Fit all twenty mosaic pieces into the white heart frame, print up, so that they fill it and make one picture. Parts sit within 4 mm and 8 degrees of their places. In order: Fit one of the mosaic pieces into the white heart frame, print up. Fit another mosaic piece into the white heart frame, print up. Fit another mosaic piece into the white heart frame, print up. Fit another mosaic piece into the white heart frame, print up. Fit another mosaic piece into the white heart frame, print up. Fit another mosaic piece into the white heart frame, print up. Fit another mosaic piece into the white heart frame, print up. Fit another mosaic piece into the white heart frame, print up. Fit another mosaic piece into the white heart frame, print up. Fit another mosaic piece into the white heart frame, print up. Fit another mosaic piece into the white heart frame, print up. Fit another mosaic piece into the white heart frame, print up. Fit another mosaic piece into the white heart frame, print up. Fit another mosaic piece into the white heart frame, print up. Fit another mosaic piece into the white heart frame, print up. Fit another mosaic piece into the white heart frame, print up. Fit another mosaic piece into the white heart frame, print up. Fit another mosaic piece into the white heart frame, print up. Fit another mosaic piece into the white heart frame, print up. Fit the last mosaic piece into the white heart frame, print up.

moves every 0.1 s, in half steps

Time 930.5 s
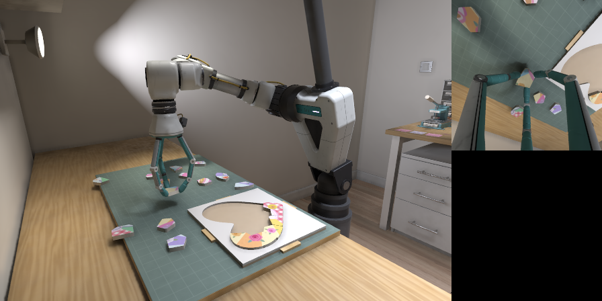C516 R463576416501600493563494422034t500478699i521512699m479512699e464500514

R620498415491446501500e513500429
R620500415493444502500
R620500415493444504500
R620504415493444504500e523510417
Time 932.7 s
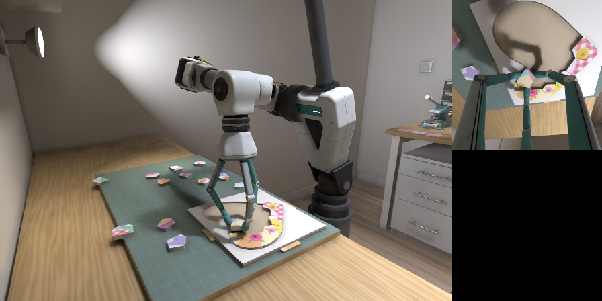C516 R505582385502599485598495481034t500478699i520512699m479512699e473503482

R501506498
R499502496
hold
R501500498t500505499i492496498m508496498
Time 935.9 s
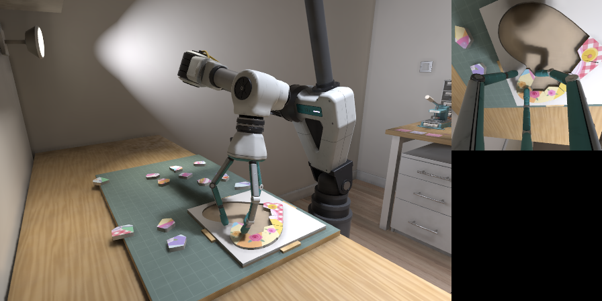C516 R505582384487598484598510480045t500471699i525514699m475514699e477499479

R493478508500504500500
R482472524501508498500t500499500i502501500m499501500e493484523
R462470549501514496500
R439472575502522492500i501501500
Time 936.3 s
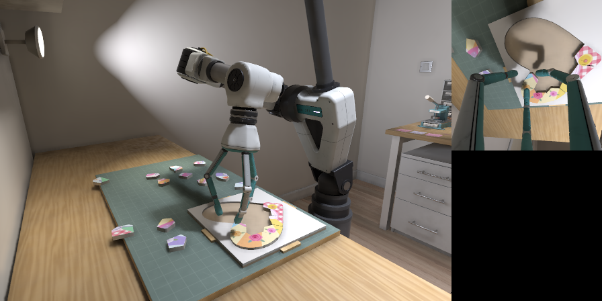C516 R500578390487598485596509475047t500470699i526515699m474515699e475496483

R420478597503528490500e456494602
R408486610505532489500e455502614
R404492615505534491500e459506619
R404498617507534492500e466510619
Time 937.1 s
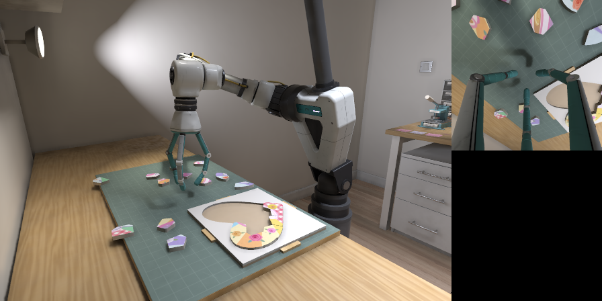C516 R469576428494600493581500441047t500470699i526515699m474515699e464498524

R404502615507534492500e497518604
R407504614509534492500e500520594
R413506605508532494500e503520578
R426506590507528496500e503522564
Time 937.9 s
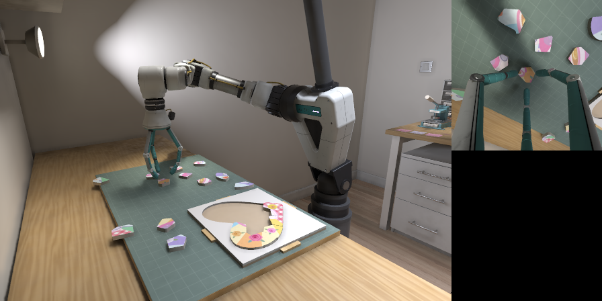C516 R445578458500600500560499420047t500470699i526515699m474515699e465502548

hold
hold
hold
R502508499
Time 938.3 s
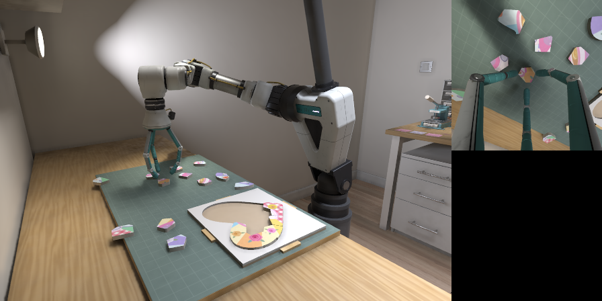C516 R445578458500600500559500420047t500470699i526515699m474515699e465502547

R502520499
R502530501
R502532501
R504526501
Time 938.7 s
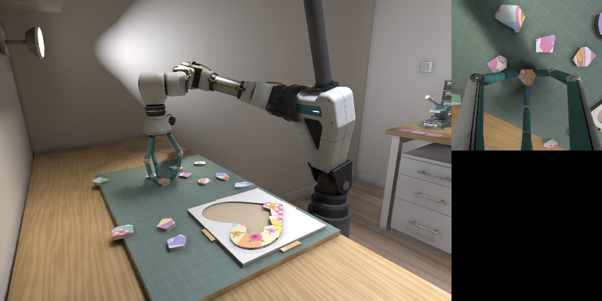C516 R445583458500600500559500420047t500470699i526515699m474515699e464505547

R504520499
R502510499
hold
hold
Rt500503500i498499500m502499500
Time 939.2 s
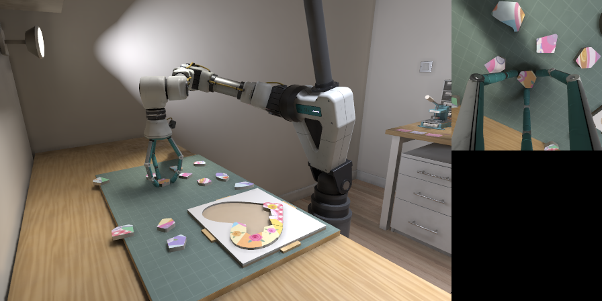C516 R445586458500600500559500420047t500470699i526515699m474515699e464506548

Rt500505500i496498500m504498500
Rt500505500i496498500
Rt500505500i496498500m504498500
Rt500502499i497498499m503498499
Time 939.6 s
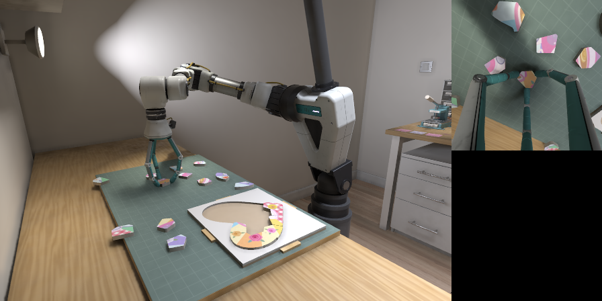C516 R445586458500600500559500420040t500475700i523514700m477514700e464506548

R502498499t500506498i492495497m508495497
Rt500508498i489493497m511493497
Rt500508498
Ri490494497
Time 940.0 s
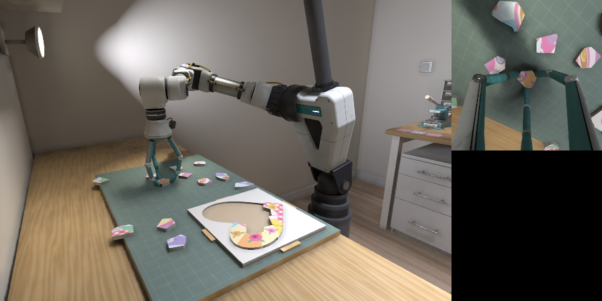C516 R445586458500600500559500420039t500475699i523513699m477513699e464506548

hold
hold
R502490499
R505480497
R511468491
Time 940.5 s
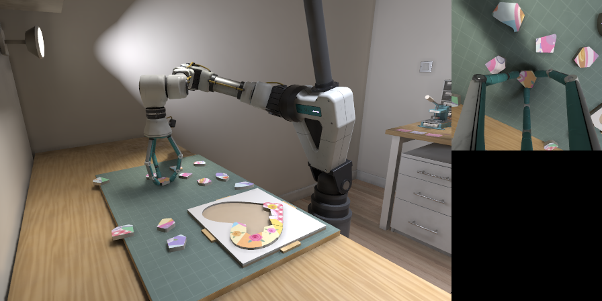C516 R446584457500600500559500420039t500475699i522513699m477513699e464506547

R521460479500502500500e503480484
R543456457500506500500e503468463
R565458432500510500500e501466442
R583470413500512500500e500468425
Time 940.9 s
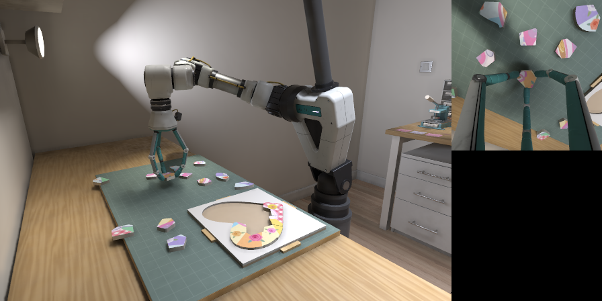C516 R453577449500600500556500417039t500475699i522513699m477513699e464500542

R595482402500514500500e502472406
R600492399500516500500
R601496395500516500500
R599496396500514500500e511484395
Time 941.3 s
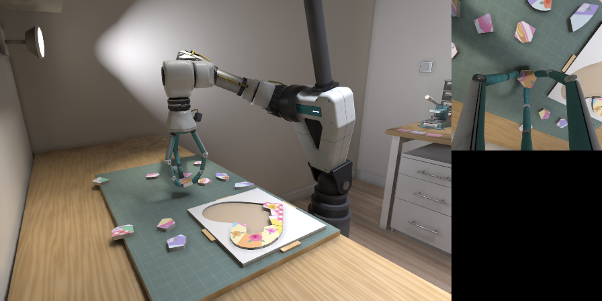C516 R470576431500600500548500412039t500475699i522513699m477513699e465495524

R599498396500514500500e518482393
R601498397500514500500e526484387
R601498397498516499500e533488387
R601498397498516499500e536494388
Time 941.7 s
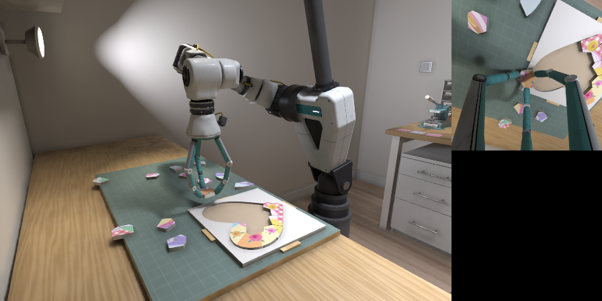C516 R486576413500600501540501408039t500475699i522513699m477513699e469492504

R601500397498514499500e542496390
R601508397498514499500e548506385
R596512398500514500500e555504389
R591516407500514500500
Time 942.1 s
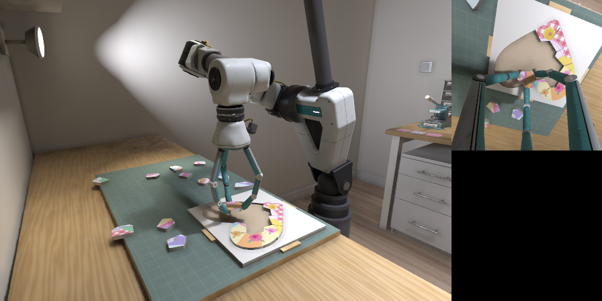C516 R503577394500600501532501405039t500475699i522513699m477513699e478491484

R580518418498512501500
R557518442498508501500
R533514466
R517506486498502499500
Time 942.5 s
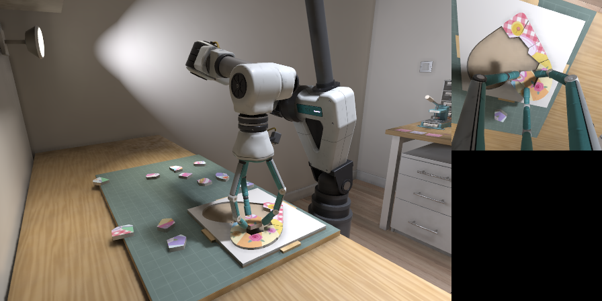C516 R512580385499600501528501404039t500475699i522513699m477513699e485493471

R507502496
hold
hold
R502498501
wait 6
R502500499
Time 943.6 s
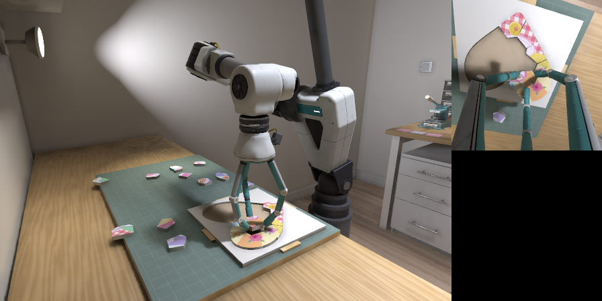C516 R513581384500600500527500404039t500475699i522513699m477513699e485493471

R501500496501500498500
R501504496
hold
R502504499
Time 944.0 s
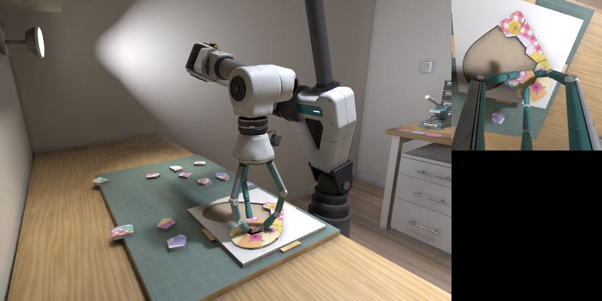C516 R513581384501600500527500404039t500475699i522513699m477513699e485494470

R502504499
R501502496
R500500492
R500498492
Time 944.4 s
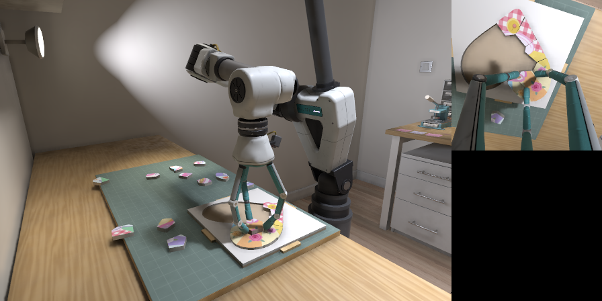C516 R513582383501600500527500404039t500475699i522513699m477513699e485495470

Rt500506499i491495498m510495498
Rt500503499i496498499m504498499
Rt500499500i501500500m499500500
Ri501500500m499500500
Rt500498500i501501500m499501500
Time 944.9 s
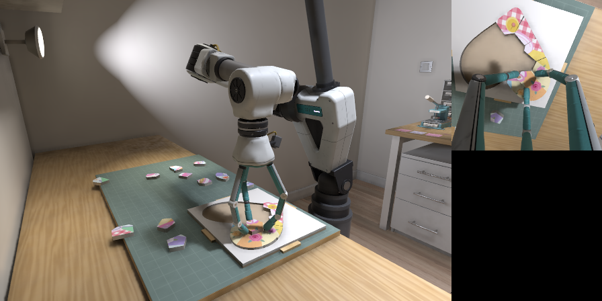C516 R513582383501600500527500404042t500474699i524514699m476514699e485495469

Rt500498500i502501500m498501500
Rt500498500
Rt500498500
hold
hold
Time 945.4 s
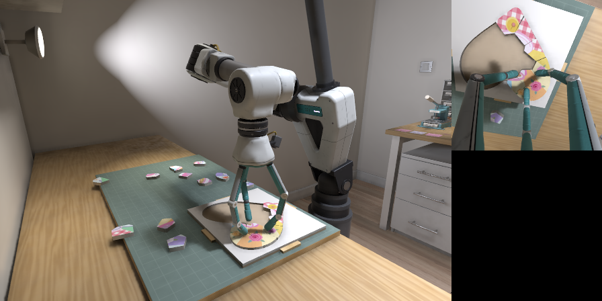C516 R513582383501600500527500404046t500470699i526515699m474515699e485495469

R501500502490500499500t500499500
R500500506478500495500
R499500510473500494500e454502561
R501500511471500491500e457504560
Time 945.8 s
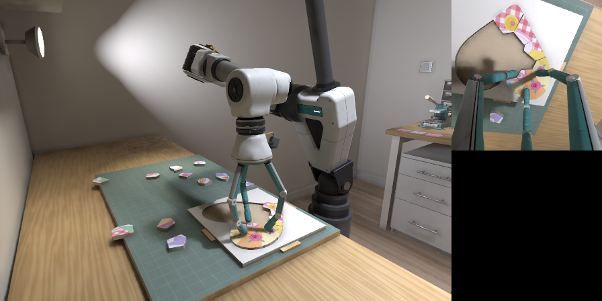C516 R512582383502600493527493404047t500470699i526515699m474515699e481495475

R503500505481500494500e473500542
R504500499
R504498493
R505498491
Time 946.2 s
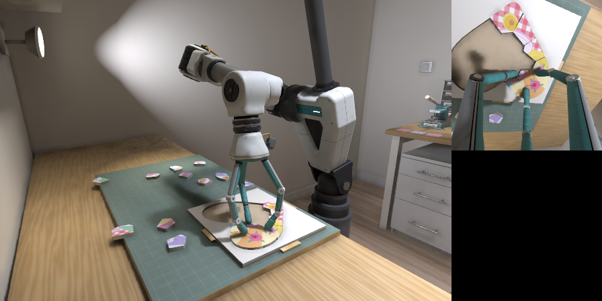C516 R513582383505598482527481405047t500470699i526515699m474515699e478494480

hold
hold
R501498502
R501498504
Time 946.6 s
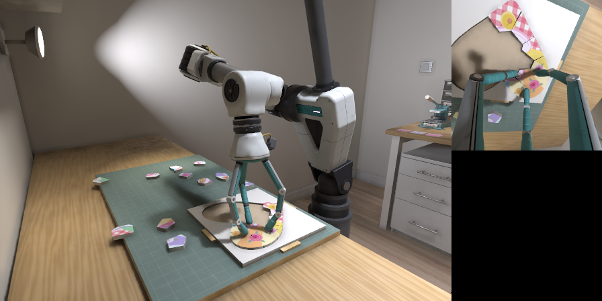C516 R513582382505598482527481405047t500469699i526515699m474515699e478495480

hold
hold
R502500501
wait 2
R502494499
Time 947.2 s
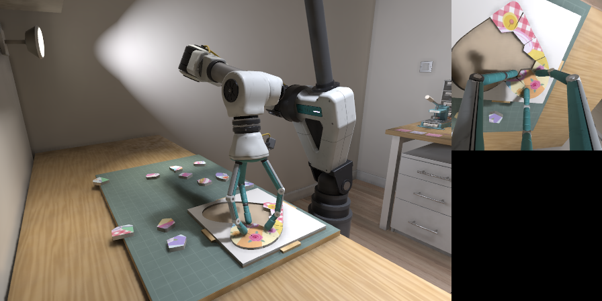C516 R512582383505598482527481405047t500469699i526515699m474515699e478495480

R500486500500498500500
R491478501499494502500
R474472504501486504500t500502500i499499500m501499500
R441470507504468507500t500503500i496498499m504498499
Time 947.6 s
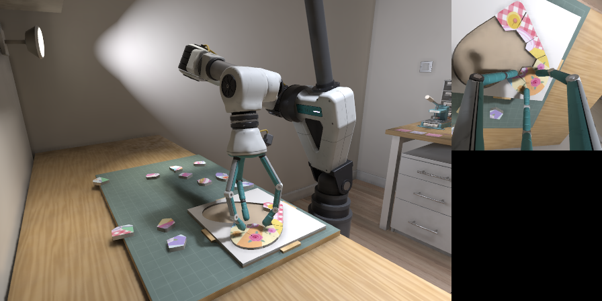C516 R511580383505598482529481406047t500470699i526515699m474515699e477494482

R410472512507450511500t500507499i490495498m510494498
R382480516511436512500t500501500i498499500m502499500e478528516
R368490520512428514500t500498501i503502501m497502501e480532511
R362498520513422512500t500497501e484532504
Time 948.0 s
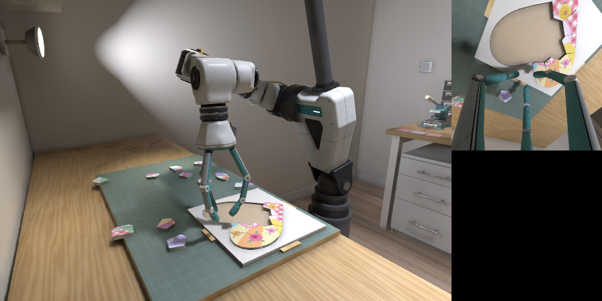C516 R492576386503599489561489422039t500473699i522513699m478512699e474498485

R362502520513422512500
R373506520514428510500m499501500
R390508517512438508500i501500500
R423508512509454505500
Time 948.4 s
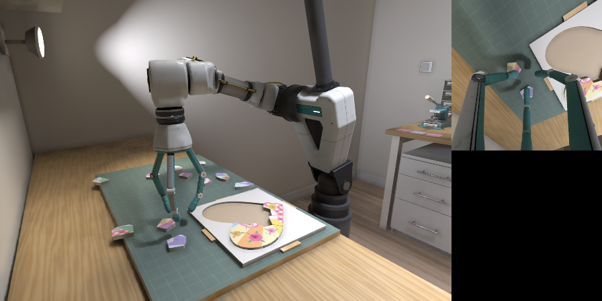C516 R468577391501600498589498455043t500472700i524514699m476514699e472504485

R456504507505472504500
R482502503
hold
R501498498499498502500
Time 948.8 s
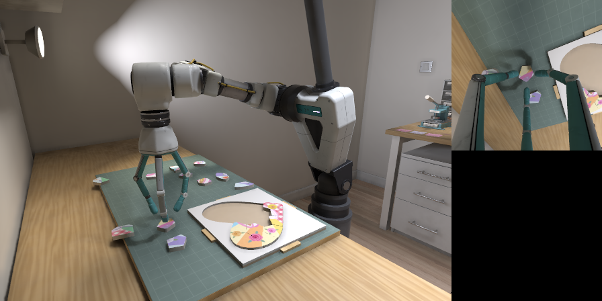C516 R462578392500600500594500466043t500472700i524514699m476514699e471506484

R502498499
hold
hold
R502508499
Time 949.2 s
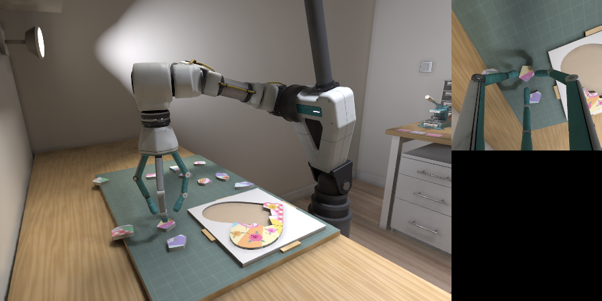C516 R462578392500600499594500467043t500472700i524514699m476514699e471506484

R502518499
R502530499
R502532501e497514495
R502528501
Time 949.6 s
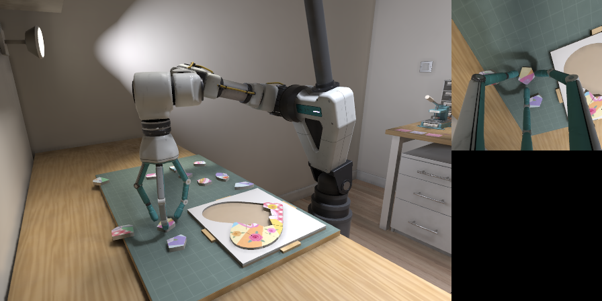C516 R462583392500600500594500467043t500472700i524514699m476514699e471508484

R502520501
hold
R502504499
hold
Rt500503500i498499500m502499500
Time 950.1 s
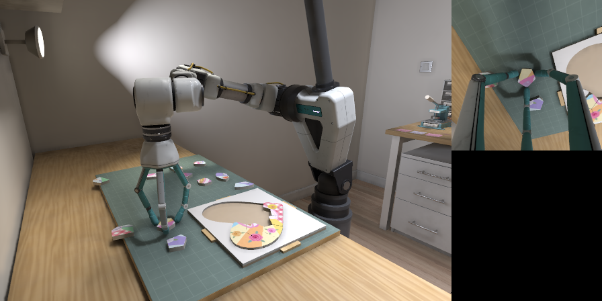C516 R462585392500600499594500467043t500472700i524514699m476514699e470509484

Rt500505500i496498500m504497500
Rt500505500i496498500
Rt500505500i496498500m504498500
Rt500503499i496498499m504498499
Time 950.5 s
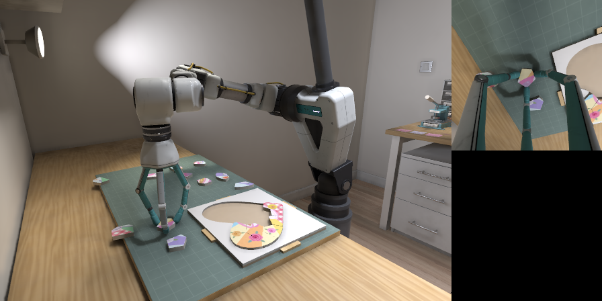C516 R462585392500600499594500467036t500476700i522513700m479512700e470509484

Rt500507497i491495497m509495497
Rt500508497i489493496m511493496
hold
Rm510494497
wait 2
R504492501
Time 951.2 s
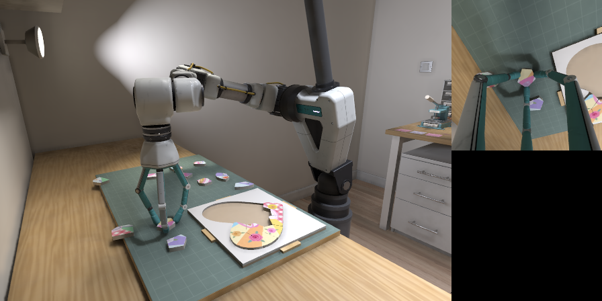C516 R462585392500600500594500467034t500477699i521512699m480512699e470509484

R504482501500502500500
R508468500500508500500
R513460498500516500500
R528458498502536501500
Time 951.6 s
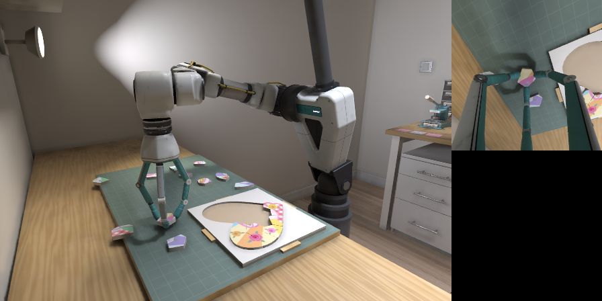C516 R463582392500600499593500464034t500477699i521512699m480512699e471507484

R540460500502554501500e514468496
R552470501502570501500e513468498
R556482501500580500500e513468498
R559492499500584500500e514472496
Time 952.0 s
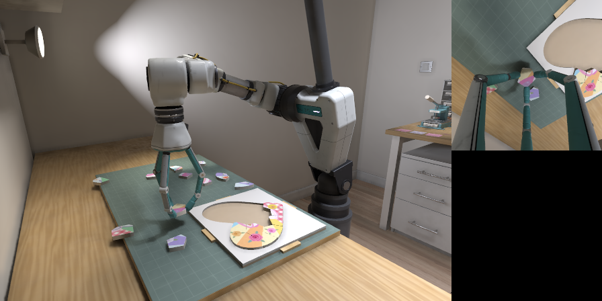C516 R469576392500600500576500436034t500477699i521512699m480512699e473500484

R561496500500586500500e515472492
R561496500500586500500e516470495
R561498500500586500500
R560498502500586500500
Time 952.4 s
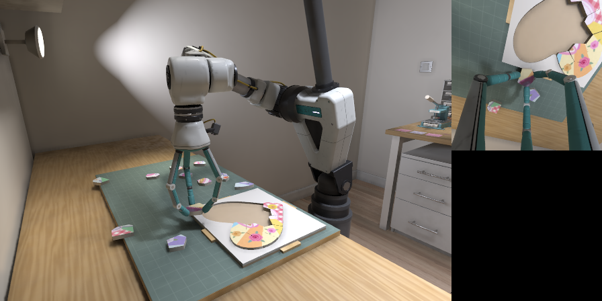C516 R480576392499600500528500404034t500477699i521512699m480512699e476494483

R562498502500586500500
R560498502500586500500e524466489
R561498500500586500500
R561498500499586502500
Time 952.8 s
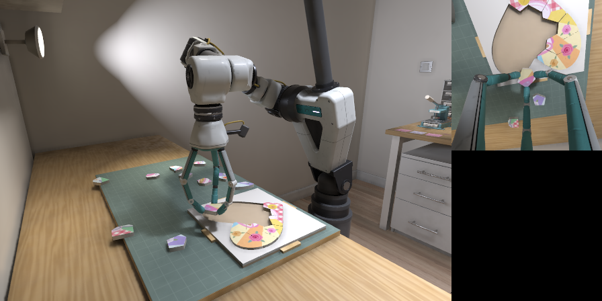C516 R489576392499600500483500401034t500477699i521512699m480512699e481488482

R561500500499586502500e532466485
R559500499500586500500i491493497m511495497e538460486
R559498499500586500500e542458486
R561498500500586500500e540464485
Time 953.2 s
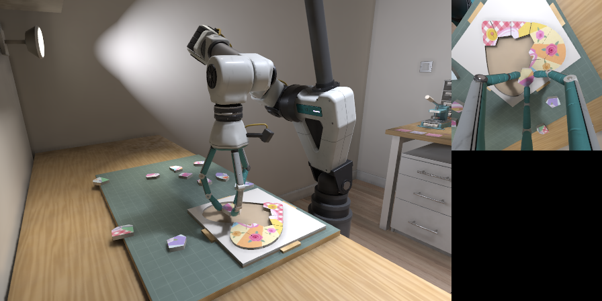C516 R501576392499600501431500427034t500477699i521512699m480512699e487480479

R560500502498586501500e543464484
R561506500498586501500e545466482
R558510501498584501500e550464482
R554516500500578500500
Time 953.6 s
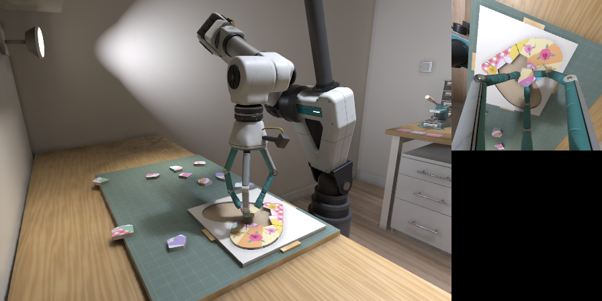C516 R510576392498600500406499465034t500477699i521512699m480512699e496473476

R546520500500568500500e531488480
R535518500500548500500e509506484
R521512500500528500500e494512494
R510506501500514500500t500507499i489494497m509494497e490512497
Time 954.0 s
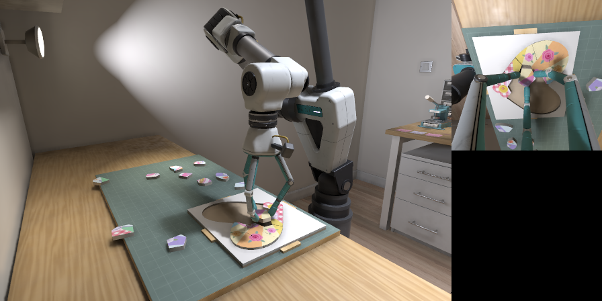C516 R518580392499600501400499504034t500477699i521512699m480512699e500472474

Re492508498
hold
hold
hold
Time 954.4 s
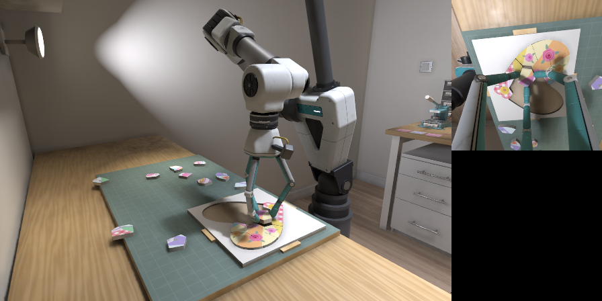C516 R518580392499600501400499506034t500477699i521512699m480512699e499472474

hold
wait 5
R502500501498500499500
R502502501496502499500
R501504502
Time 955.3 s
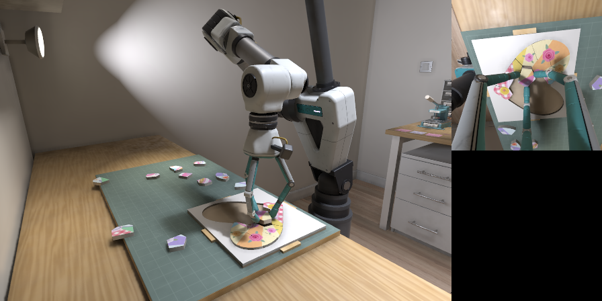C516 R518581392499600500400499507034t500477699i521512699m480512699e499472474

R502504501
R502504499
R502504499
R503502497
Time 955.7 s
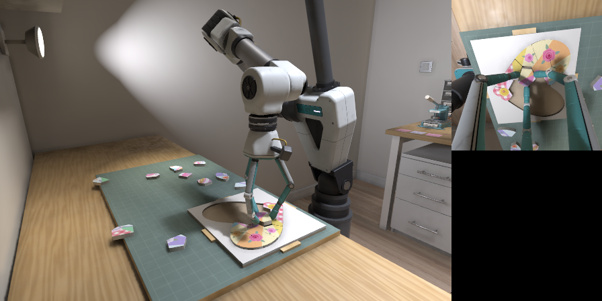C516 R518582392499600499400499507034t500477699i521512699m480512699e498472474

R506500495
R506500495
Rt500506499i492495498m507495498
R502498499t500502499i497498499m503498499
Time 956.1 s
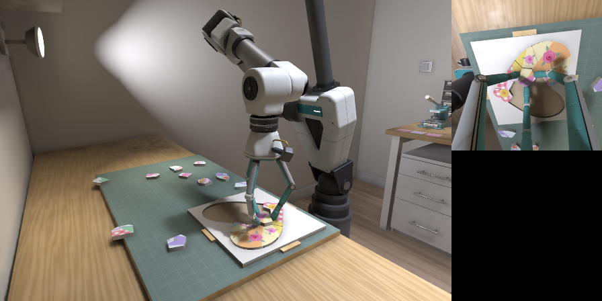C516 R518582391499600499400499507035t500477700i521512699m480512699e499473473

Rt500499500i501500500m500501500
Rt500499500i501501500m499501500
Rt500498500i501501500m498501500
Rt500498500i502501500m498501500
